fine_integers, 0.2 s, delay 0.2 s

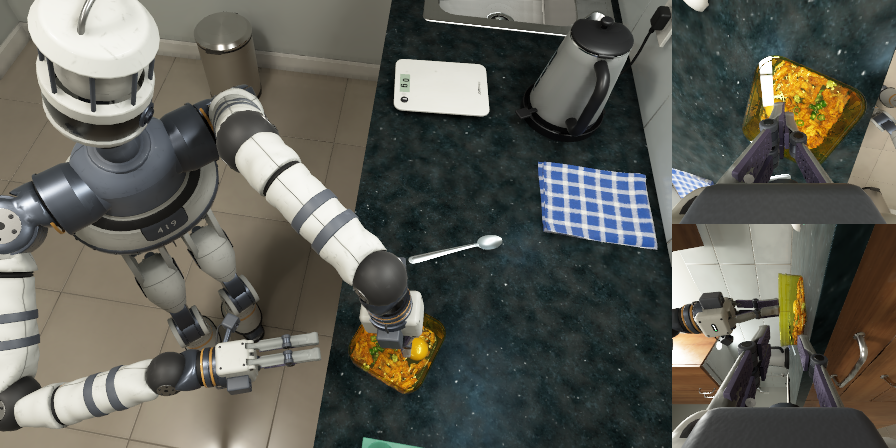R 473 86 949, 45 90 0, 0 1 -100, 35. L 555 218 977, 18 18 -97, -68 -69 -25, 0. Camera 693 -20 1766, -42 30 -86, 58 81 0
47340,8590,94919,-15349,3636,-3607,3513,55538,21766,97671,-26864,11106,-1411,0

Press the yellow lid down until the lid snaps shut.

47367,8600,94899,-15350,3638,-3606,3513,54391,21240,97450,-26872,11136,-1360,0
